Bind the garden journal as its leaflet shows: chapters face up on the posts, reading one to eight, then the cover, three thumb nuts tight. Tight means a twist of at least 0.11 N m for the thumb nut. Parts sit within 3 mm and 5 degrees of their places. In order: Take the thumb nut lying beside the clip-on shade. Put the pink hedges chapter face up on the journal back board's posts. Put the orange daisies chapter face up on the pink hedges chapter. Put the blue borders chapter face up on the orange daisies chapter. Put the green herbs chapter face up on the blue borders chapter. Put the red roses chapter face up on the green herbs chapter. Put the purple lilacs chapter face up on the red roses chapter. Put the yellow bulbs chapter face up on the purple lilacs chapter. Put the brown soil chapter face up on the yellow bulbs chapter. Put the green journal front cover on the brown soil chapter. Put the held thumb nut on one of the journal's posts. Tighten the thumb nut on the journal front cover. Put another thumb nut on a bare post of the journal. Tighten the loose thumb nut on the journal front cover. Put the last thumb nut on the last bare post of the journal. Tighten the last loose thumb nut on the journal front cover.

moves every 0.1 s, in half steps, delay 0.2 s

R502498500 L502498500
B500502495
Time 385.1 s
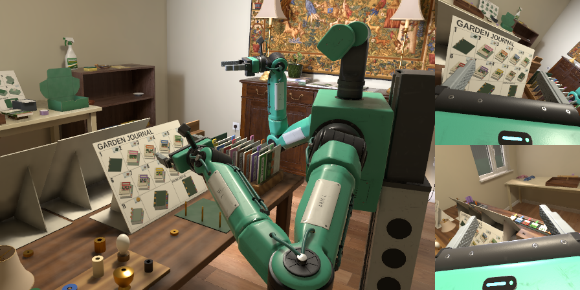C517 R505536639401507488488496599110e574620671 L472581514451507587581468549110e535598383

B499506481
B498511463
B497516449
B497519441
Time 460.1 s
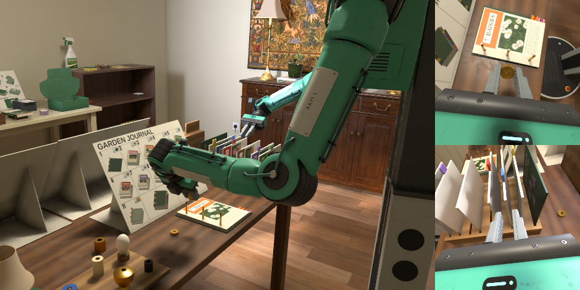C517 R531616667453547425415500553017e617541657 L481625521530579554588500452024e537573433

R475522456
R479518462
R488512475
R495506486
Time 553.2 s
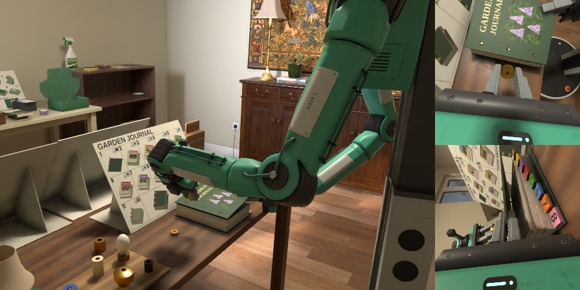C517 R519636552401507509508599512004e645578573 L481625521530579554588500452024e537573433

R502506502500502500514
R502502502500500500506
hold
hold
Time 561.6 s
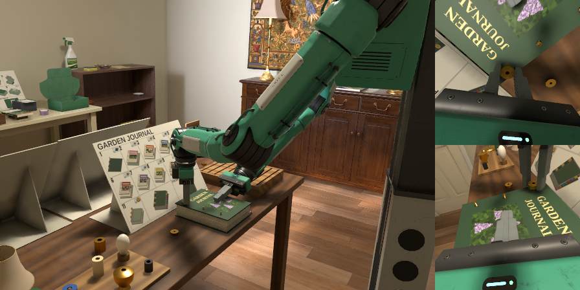C517 R501640549438531428424501565000e598567628 L475639543501600500503500400024e517564464

L496502494500594500500
L496504494500592502500
L496504494500592502500
L494504494500594502500
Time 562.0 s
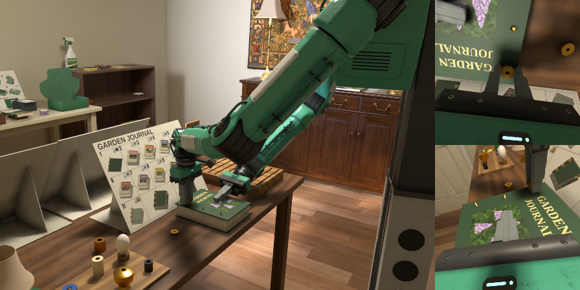C517 R501640549438531428424501565000e598567628 L475640544501600500437500422024e512560463

L494504494500594500500
L494504494500594502500
L494504494500594502500
L494502494500594502500
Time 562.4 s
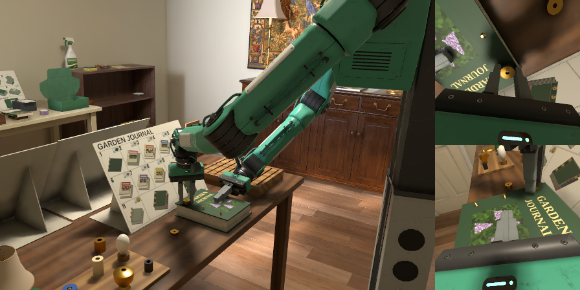C517 R501640549438531428424501565000e598567628 L475640544500600500404500472024e507556463

L494504494500592502500
L494504494500594502500
L494504494500594502500
L494502494500594502500
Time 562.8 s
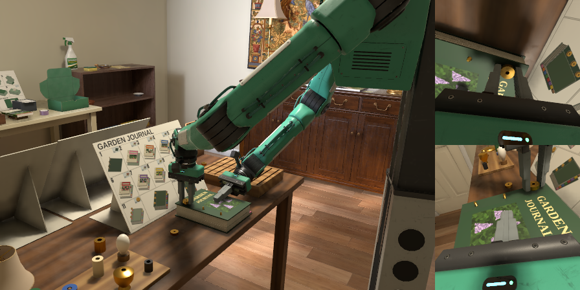C517 R501640549438531428424501565000e598567628 L475640544500600500409500541024e503552462

L494504494500592502500
L495504492500592502500
L495504492500592502500
L495504492500594502500
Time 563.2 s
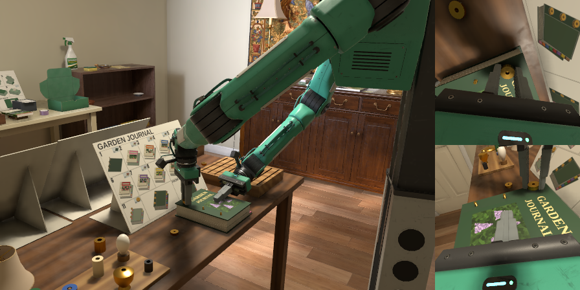C517 R501640549438531428424501565000e598567628 L475640544500600500457500590024e500549463

L495502492500594502500
L495502492502594502500
L495504492500580500500
L495504492500544500500
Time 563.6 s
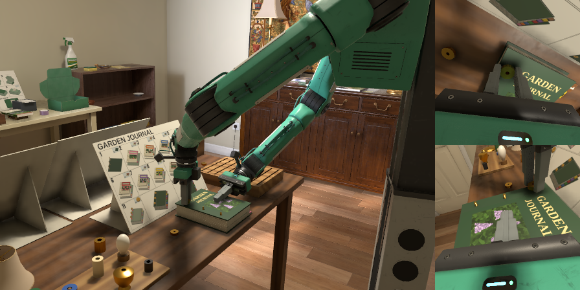C517 R501640549438531428424501565000e598567628 L475640544500600500525500597024e497545464

hold
R508534503
hold
hold
